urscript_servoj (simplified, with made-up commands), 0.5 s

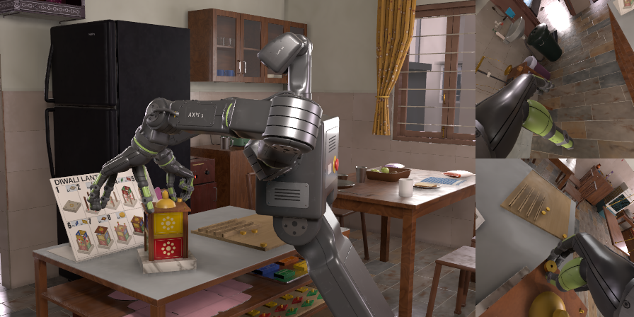R joints 106 27 -120 82 101 -107 171, 481 -252 209, 1 -1 -100, -53 -85 1, 16, tips 15 31 124, 24 63 126, 6 61 125, -10 42 56, -22 42 51. L joints 57 119 -46 135 96 -55 26, 314 399 325, 0 0 -100, -100 0 0, 96, tips 15 12 123, 21 -106 124, 4 -106 125, -13 -107 122, -28 -104 102. Torso joints 450. Base. Camera -273 1419 574, 31 -94 -12, -95 -31 1
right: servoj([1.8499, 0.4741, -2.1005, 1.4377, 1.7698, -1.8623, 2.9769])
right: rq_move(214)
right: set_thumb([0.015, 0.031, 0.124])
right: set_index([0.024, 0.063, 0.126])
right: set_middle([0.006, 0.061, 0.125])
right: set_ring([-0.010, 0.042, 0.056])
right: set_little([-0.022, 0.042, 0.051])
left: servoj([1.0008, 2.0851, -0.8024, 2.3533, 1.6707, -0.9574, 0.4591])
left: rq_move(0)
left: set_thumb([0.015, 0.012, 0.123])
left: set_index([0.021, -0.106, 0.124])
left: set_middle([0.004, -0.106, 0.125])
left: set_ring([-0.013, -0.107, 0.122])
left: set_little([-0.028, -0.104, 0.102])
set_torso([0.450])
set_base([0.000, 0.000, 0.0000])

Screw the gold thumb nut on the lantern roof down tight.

right: servoj([1.8556, 0.4797, -2.1021, 1.4635, 1.7446, -1.8536, 2.9420])
right: rq_move(252)
right: set_thumb([0.015, 0.033, 0.124])
right: set_index([0.024, 0.061, 0.126])
right: set_middle([0.006, 0.060, 0.125])
right: set_ring([-0.010, 0.043, 0.056])
right: set_little([-0.021, 0.041, 0.051])
left: servoj([1.0012, 2.0856, -0.8039, 2.3523, 1.6715, -0.9566, 0.4575])
set_base([0.000, 0.000, 0.0002])
